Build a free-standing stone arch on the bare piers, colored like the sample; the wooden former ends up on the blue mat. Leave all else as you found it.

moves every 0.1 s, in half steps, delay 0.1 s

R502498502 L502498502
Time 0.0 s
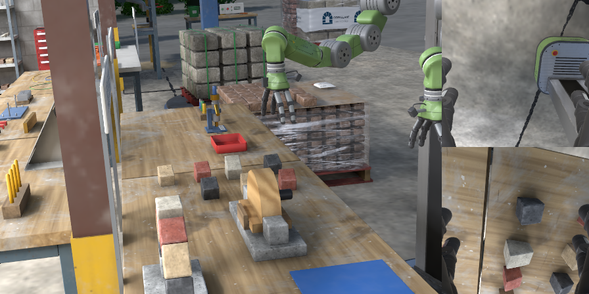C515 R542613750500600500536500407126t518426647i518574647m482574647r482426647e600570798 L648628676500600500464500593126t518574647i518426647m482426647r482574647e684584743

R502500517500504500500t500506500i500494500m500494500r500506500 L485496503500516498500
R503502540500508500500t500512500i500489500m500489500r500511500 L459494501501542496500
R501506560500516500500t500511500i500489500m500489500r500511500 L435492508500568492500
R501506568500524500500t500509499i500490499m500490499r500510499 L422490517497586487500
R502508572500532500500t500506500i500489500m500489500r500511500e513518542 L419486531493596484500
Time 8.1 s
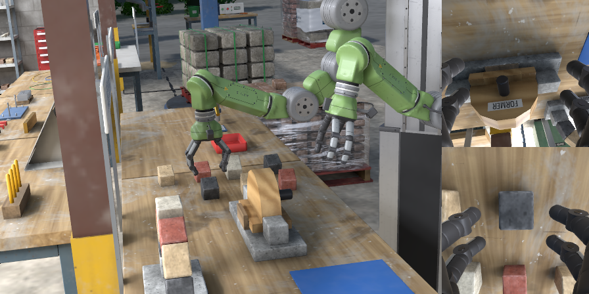C515 R483636687500600500402500481070t518457647i518543647m482543647r482457647e555594704 L560610620474595483509485402103t518560647i518441647m482441647r482559647e640591648

L400550526474488488500t500495500i500511500m500511500r500489500
L417550520481492494500t500493500i500511500m500511500r500489500
L442542511489496495500t500492500i500511500m500511500r500489500
L471526502t500491500i500512500m500512500r500488500
Lt500491500i500512500m500512500r500488500
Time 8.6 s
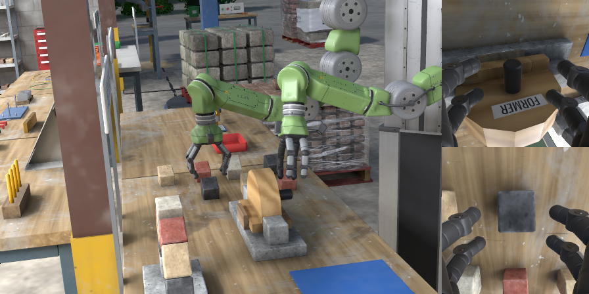C515 R483638688500600500402500481070t518457647i518543647m482543647r482457647e556596704 L537624625490593464514466407076t518549647i518458647m482458647r482542647e619584653

Lt500491500i500506500m500506500r500494500
Lt500491500i500505500m500505500r500495500
Lt500488500i500504500m500504500r500496500
Lt500492499i500515497m500515497r500485497
Lt500498500i500502500m500502500r500498500
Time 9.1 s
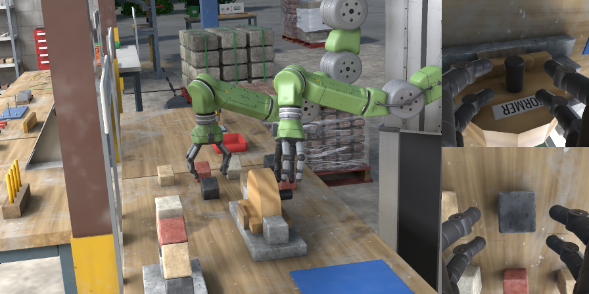C515 R483638688500600500402500481070t518457647i518543647m482543647r482457647e556596704 L536625624489593464514466407049t518534647i518469647m482469647r482531647e618584653

R504498501 Lt500497499i500502499m500502499r500498499
Lt500498500i500495501m500495501r500505501
L504498501
hold
hold
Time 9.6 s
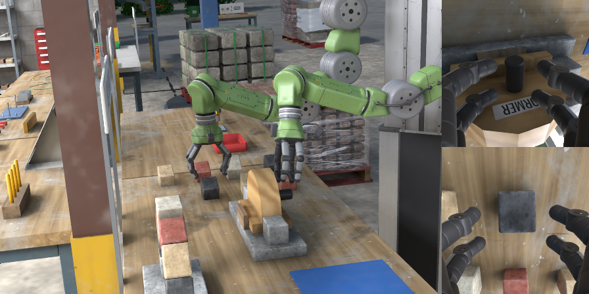C515 R483638688500600500402500481070t518457647i518543647m482543647r482457647e556596705 L536625624489593464514466407040t518529646i518473646m482473646r482527646e618584653

R500520500t500505500i500495500m500495500r500505500 L493518494i500501500m500501500r500499500
R498542500500502500500 L487536487t500494499i500510498m500510498r500490498
R498552500t500505500i500495500m500495500r500505500 L485540484t500498500i500502500m500502500r500498500
R500546500t500508499i500489499m500489499r500511499 L487534485500500502500t500494499i500508498m500508498r500492498
R504536501t500501500i500499500m500499500r500501500 L494522490t500500501i500497501m500497501r500503501
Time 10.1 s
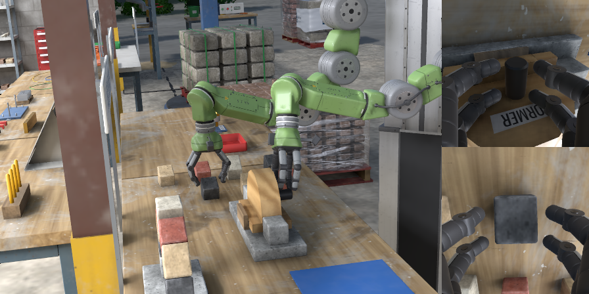C515 R483645688500600500402501482061t518462647i518539647m482539647r482461647e556598705 L533631622490593464514466407032t518525646i518477646m482477646r482523646e616583652

R504520501i500501500m500501500 L499510496
R504508501t500497500 Li500496501m500496501r500504501
L504500501t500501500
hold
hold
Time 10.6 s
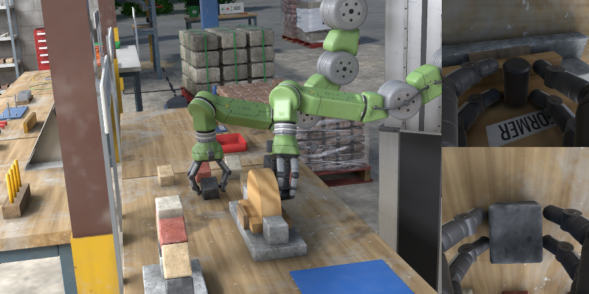C515 R483651688500600500402500482057t518463647i518537646m482537646r482463647e557600705 L532634621489593464515466407034t518525647i518475647m482475647r482525647e616584651

R502500502t500505500i500495500m500495500r500505500 L504500499t500495500i500505500m500505500r500495500
R502502502500498502500
Rt500505500i500495500m500495500r500505500 L504498499t500495500i500505500m500505500r500495500
Rt500505500i500495500m500495500r500505500 Lt500497499i500504499m500504499r500496499
Rt500506499i500491498m500491498r500509498 Lt500489496i500515495m500515495r500484495
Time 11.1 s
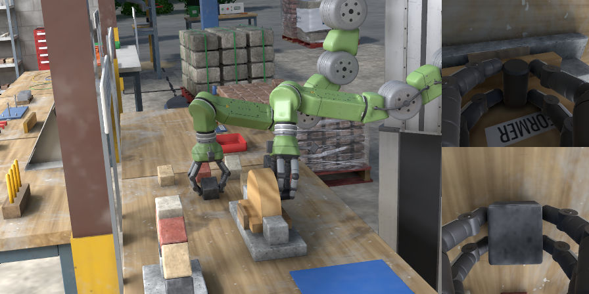C515 R483652688499600500402499481048t518468647i518532647m482532647r482468647e558600705 L532635620489593464514466407025t518520647i518480646m482479647r482521647e616584651

Rt500520494i500471491m500472491r500528491 Lt500482492i500525489m500526489r500474489
Rt500531488i500457480m500457480r500543480 Li500525489m500525489r500475489
Rt500529489i500459482m500459482r500541482 Lt500485494i500522490m500522490r500478490
Rt500526491i500463485m500463485r500537485 Lt500487495i500520492m500520492r500480492
R502494498t500523492i500466487m500467487r500533487 Li500519492
Rt500521493i500469489m500469489r500531489 Lt500488495m500519492r500481492
Rt500520494i500470490m500470490r500529490
Ri500471490m500471490
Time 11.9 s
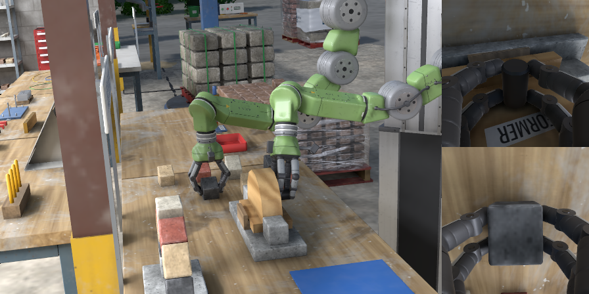C515 R483652688499600500402499481043t518470646i518530646m482530646r482470646e558600705 L532635620489593464514466407021t519518646i518481646m482481646r482519646e616584651

Rt500519494i500472490m500472490r500528490
Ri500472491m500472491r500527491 L504496501
Rm500473491 L508498502
L508498502
hold
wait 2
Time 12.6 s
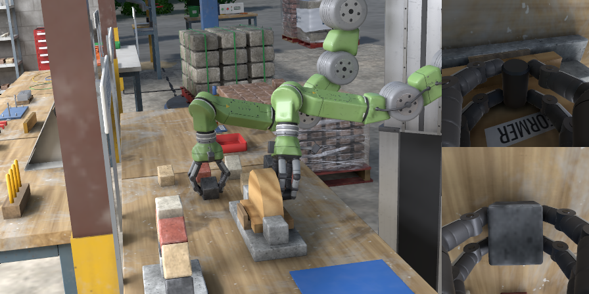C515 R483652688499600500402499481044t518470646i518530646m482530646r482470646e558600705 L533635621489593464514466407021t519518646i518481646m482481646r482519646e617585651

hold
R505476487500486500500 L502498500t500494498i500510497m500510497r500490497
R509456469498468500500 Lt500501500i500501500m500501500r500499500
R511444441498448500500 Li500499500m500499500r500501500
R511444416498434500500 L506494501t500501500i500499500m500499500r500501500
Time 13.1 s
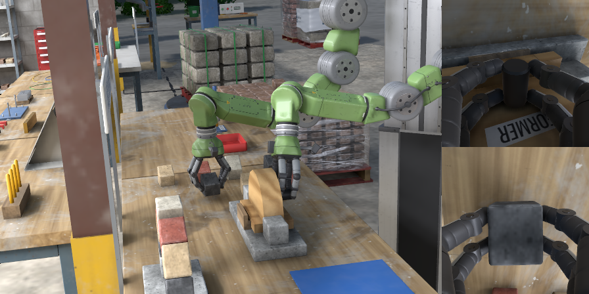C515 R483646684500600499406499466044t518470646i518530646m482530646r482470646e557599704 L533635621489593464515465407023t519520646i518481646m482480646r482521646e617585651

R510442394494426501500 L519480506502500500500t500501500i500498500m500498500r500501500
R512446386489424502500 L536464512503502503500t500502500i500498500m500498500r500502500
R512450386487426503500 L568450509509506514500t500509500i500491500m500491500r500508500
R512456392485430505500 L598440504517510524500t500514500i500486500m500486500r500514500
R513456396484434507500 L616434496522512530500t500518500i500482500m500482500r500518500
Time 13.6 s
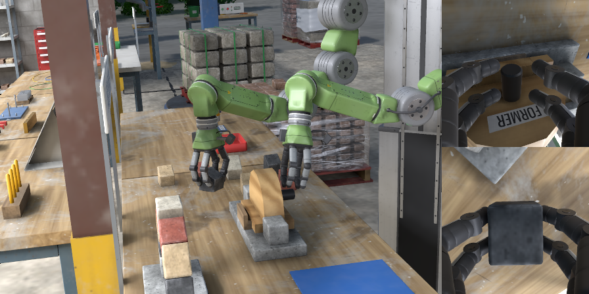C515 R485634655501600492447494416044t518470646i518530646m482530646r482470646e553592694 L542627622481593469514471405037t519527646i518474647m482474646r482526646e625589652

R513460396484434509500 L617430490524514532500t500518500i500482500m500481500r500519500
R513464396484432509500 L614426487522514530500t500518500i500481500m500481500r500519500
R513468396485430511500 L609424488521514525500t500518500i500481500m500482500r500519500
R516470393491428514500 L601428490520512521500t500517500i500482500m500482500r500518500
R523470390495424515500 L590434494517508516500t500517500i500482500m500482500r500518500
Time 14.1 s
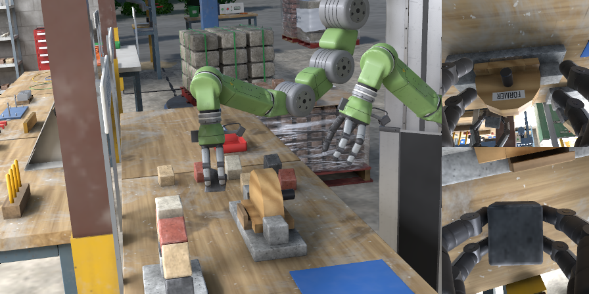C515 R489625627502598480507480402044t518470646i518530646m482530646r482470646e548586683 L570608620454588490507493400095t519556646i518445647m482445647r482555647e656596651

R532470388502418517500 L575448496510506510500t500515500i500484500m500483500r500516500e539492509
R540474388508412518500 L558462499505504505500t500511500
R551480391513408517500 L533480499
R562488399517406514500 L514492501502500500500t500501500i500499500r500501500
R572498418518406512500
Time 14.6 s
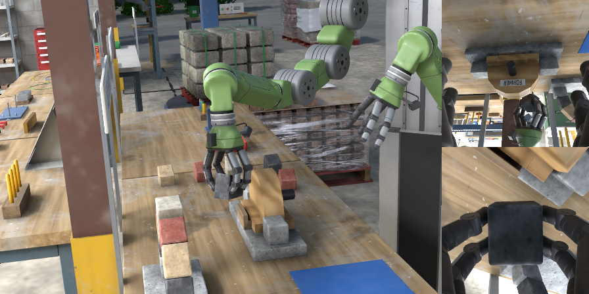C515 R499620598502599489576491436044t518470646i518530646m482530646r482470646e547573665 L584597620447585498503499400126t519575647i518426647m482425647r482574647e666594653

R580506438515410507500
R586518466509416504500
R585526487503426503500
R572532506502446500500
R552528516500466500500 L502498502
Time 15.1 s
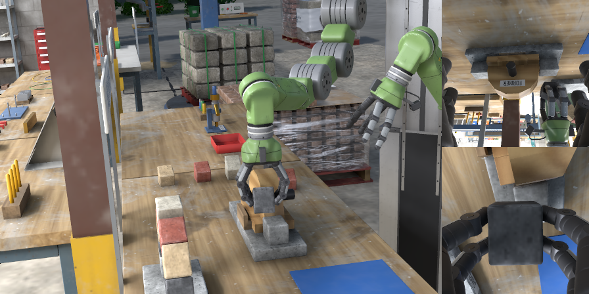C515 R519625586500600500600500505044t518470646i518530646m482530646r482470646e556568654 L584597620447585498503500400126t519574647i518426647m482425647r482574647e667594653

R526516514498484500500
R509506506
hold
hold
hold
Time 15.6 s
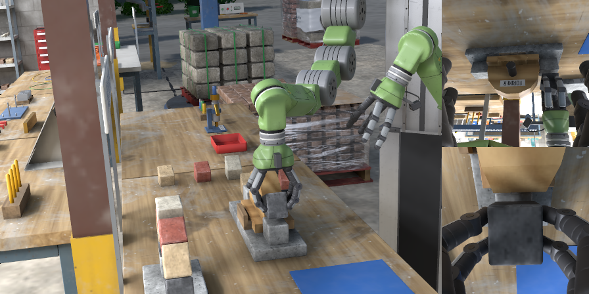C515 R524629588500600499599500516044t518470646i518530646m482530646r482470646e561573657 L584597620447585498503500400126t519574647i518426647m482425647r482574647e667594653

hold
R501496504 L503498505
L503498505
hold
hold
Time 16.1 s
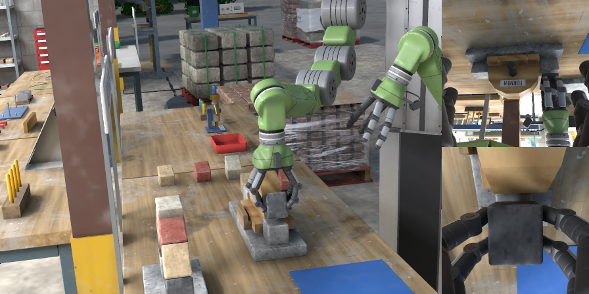C515 R524629588500600499599500515044t518470646i518530646m482530646r482470646e561573657 L584597620447585498503500400126t519574647i518426647m482425647r482574647e667594653

R501504506502498500500
R500512510
R500512510
R500506508500500500500
hold
hold
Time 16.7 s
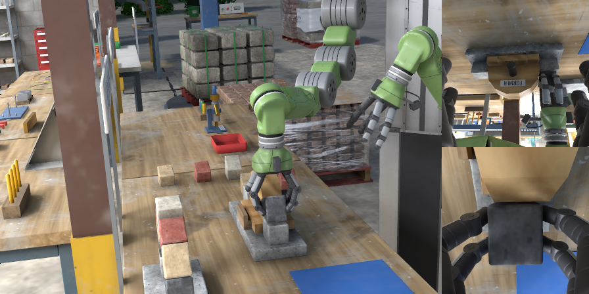C515 R523631590500600500599500516044t518470646i518530646m482530646r482470646e561574657 L584597620447585498503500400126t519574647i518426647m482425647r482574647e667594653

R502498502
hold
R502498502t500514496i500478493m500479494r500521494
Rt500505499i500492499m500493499r500507499
Rt500499500i500501500m500501500r500499500
Rt500499500i500501500m500501500r500499500
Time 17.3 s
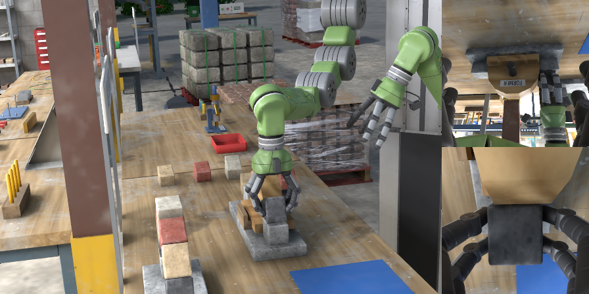C515 R523632590500600500599500516045t518469646i518531646m482531646r482469646e561574658 L584597620447585498503500400126t519574647i518426647m482425647r482574647e667594653

Rt500499500i500502500m500501500r500499500
Rt500498500i500502500m500502500r500499500
Rt500495500i500505500m500505500r500496500
Ri500504500r500496500
hold
Rr500498500
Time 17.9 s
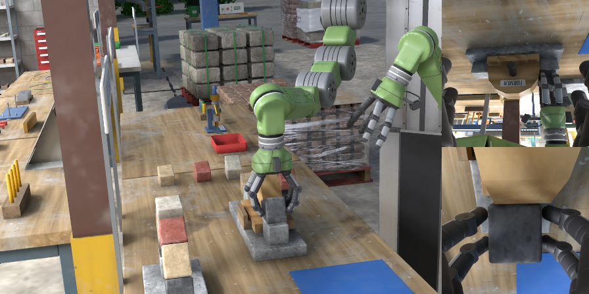C515 R523631590500600500599500516056t518464646i518536647m482536646r482465646e561574657 L584597620447585498503500400126t519574647i518426647m482425647r482574647e667594653

R502496502i500501500
R503482505
R505464507
R505450513e501476504 Le498502500
R506442520
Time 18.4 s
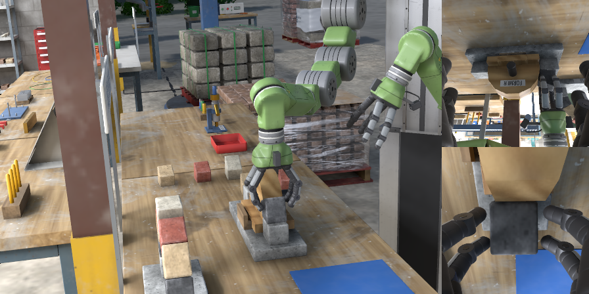C515 R524627591500600500599500516058t518463646i518537646m482537646r482463646e561574658 L584597620447585498503500400126t519574647i518426647m482425647r482574647e667594653

R506438530500508500500
R503436540500518500500
R499434551500532498500
R492438562500542498500
R485446568500548498500
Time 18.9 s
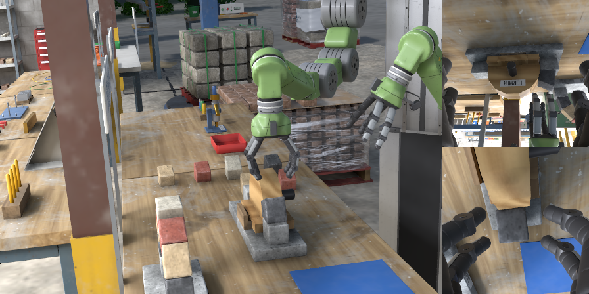C515 R524609602500600499600500496058t518463646i518537646m482537646r482463646e562569666 L584597620447585498503500400126t519574647i518426647m482425647r482574647e667594653

R478456571500550498500
R469464575498556498500
R459470581497562495500
R452476585497564495500
R448484587497564495500
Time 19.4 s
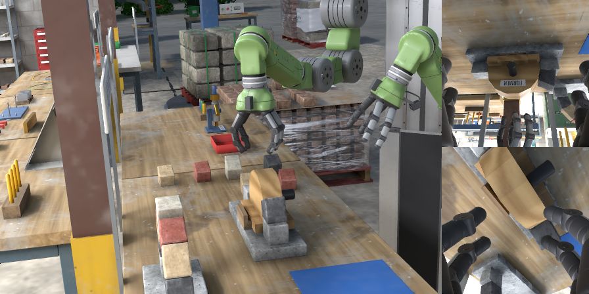C515 R516600619501600496588497452058t518463646i518537646m482537646r482463646e561567675 L584597620447585498503500400126t519574647i518426647m482425647r482574647e667594653

R440492591497568495500
R433498598495574493500
R425506604497578493500
R423514604500578492500
R424518598500572492500
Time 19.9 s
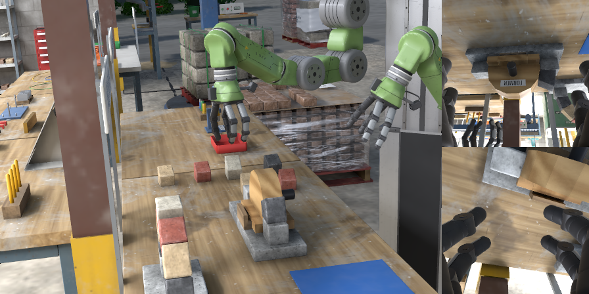C515 R496601647503599490533490406058t518463646i518537646m482537646r482463646e555568690 L584597620447585498503500400126t519574647i518426647m482425647r482574647e667594653

R428520592501566494500
R431524587503564497500
R433526585505562497500
R436528584507560497500
R439528580507558497500
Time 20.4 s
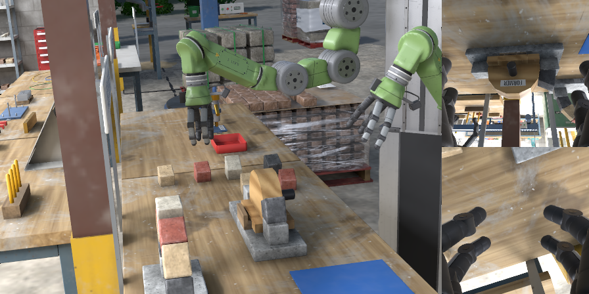C515 R479607668503599491481491402058t518463646i518537646m482537646r482463646e546572696 L584597620447585498503500400126t519574647i518426647m482425647r482574647e667594653

R441532579507558497500
R443532579506556499500
R445534580506556501500
R447536578508554502500
R452538577508554502500
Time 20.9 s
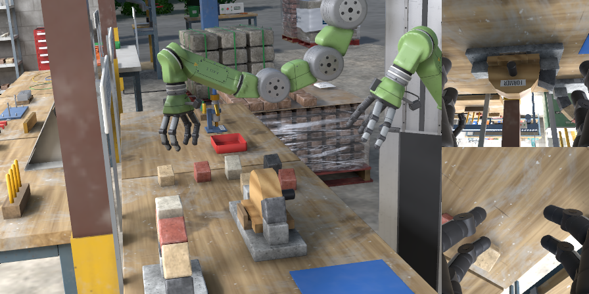C515 R463616689502600495434497425058t518463646i518537646m482537646r482463646e535578703 L584597620447585498503500400126t519574647i518426647m482425647r482574647e667594653

R453538580506552501500
R454542584506554501500
R458546587505554503500
R463550590503550503500
R471552592503542503500
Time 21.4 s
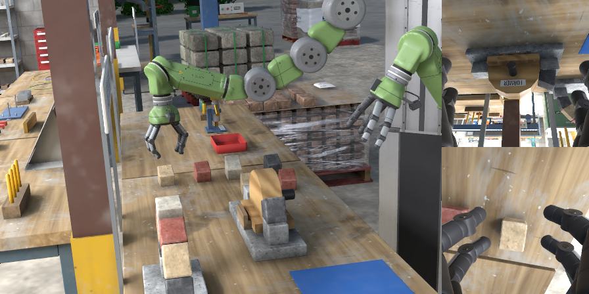C515 R450628711501600499406501465058t518463646i518537646m482537646r482463646e526578711 L584597620447585498503500400126t519574647i518426647m482425647r482574647e667594653

R485548577502526502500
R496540554
R502522527
hold
hold
